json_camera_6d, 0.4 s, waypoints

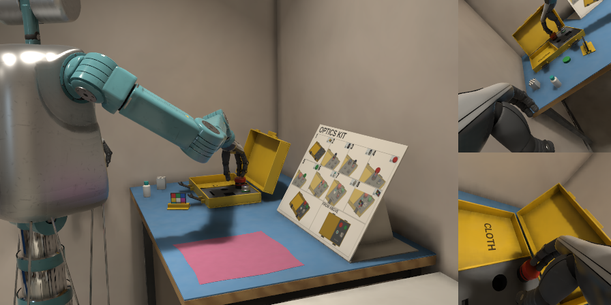R 17 77 1663, 4 98 19, 60 -18 78, 50, tips 15 14 124, 21 79 125, 4 79 125. L -469 42 1717, 4 98 19, -87 13 -48, 56, tips 15 -11 124, 21 -82 125, 4 -82 125. Base. Camera 480, -3 -98 -19
{"right": {"position": [0.017, 0.077, 1.663], "rotation": [-0.797, -0.088, 0.598, 0.604, -0.175, 0.778], "gripper": 0.050, "thumb": [0.015, 0.014, 0.124], "index": [0.021, 0.079, 0.125], "middle": [0.004, 0.079, 0.125]}, "left": {"position": [-0.469, 0.042, 1.717], "rotation": [0.490, 0.152, -0.858, -0.871, 0.126, -0.475], "gripper": 0.056, "thumb": [0.015, -0.011, 0.124], "index": [0.021, -0.082, 0.125], "middle": [0.004, -0.082, 0.125]}, "base": [0.000, 0.000, 0.000]}

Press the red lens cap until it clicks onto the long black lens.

{"right": {"position": [0.015, 0.100, 1.663], "rotation": [-0.796, -0.088, 0.599, 0.604, -0.173, 0.778], "gripper": 0.050, "thumb": [0.015, 0.014, 0.124], "index": [0.021, 0.079, 0.125], "middle": [0.004, 0.079, 0.125]}, "left": {"position": [-0.469, 0.042, 1.718], "rotation": [0.490, 0.152, -0.858, -0.871, 0.126, -0.475], "gripper": 0.056, "thumb": [0.016, -0.012, 0.124], "index": [0.021, -0.082, 0.125], "middle": [0.004, -0.082, 0.125]}, "base": [0.000, 0.000, 0.000]}
